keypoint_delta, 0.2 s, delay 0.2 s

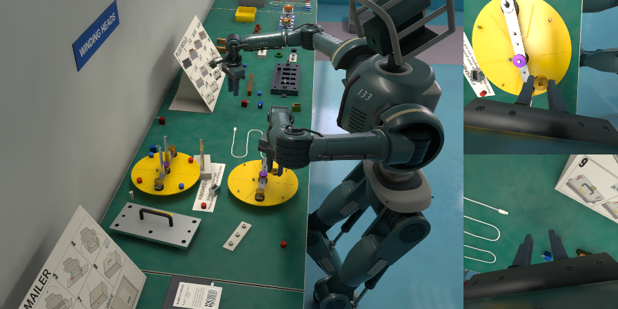R 5 1018 1784, 0 100 -1, -49 1 87, 31. L 140 1009 1252, -1 100 0, 86 1 -51, 26. Base. Camera 1135, 0 60 80, 100 0 0

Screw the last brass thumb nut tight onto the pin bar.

R500502503500499499500500499 L500500503478500511522500485 B511451403
